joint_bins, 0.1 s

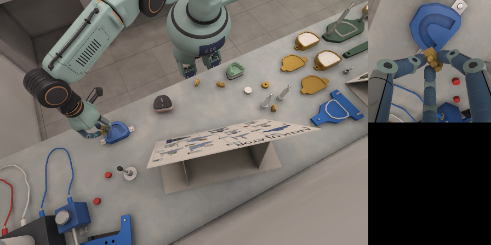R joints 63 60 40 11 77 -73, 311 -606 88, 4 4 -100, 99 13 4, 15, tips 0 -13 146, 18 10 148, -10 7 147. Torso joints 259. Base. Camera 678 -425 706, -38 14 -91, 43 90 -5

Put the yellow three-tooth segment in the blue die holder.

128 128 130 128 125 123 1 128 128 128 128 128 128 128 128 128 128 128 128 128
